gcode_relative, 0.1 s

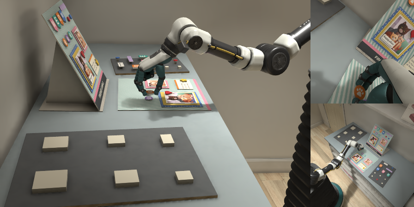R 710 -174 53, 0 0 -100, 98 -17 0, 22, tips 16 28 124, 24 65 125, 6 65 125, -10 43 56, -22 42 51. Base. Camera 1007 960 506, -25 -89 -39, -97 25 4

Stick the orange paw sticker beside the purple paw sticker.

G91 G1 X0.0 Y-0.1 Z-9.2 A0.0 B0.0 C0.0 S7.3
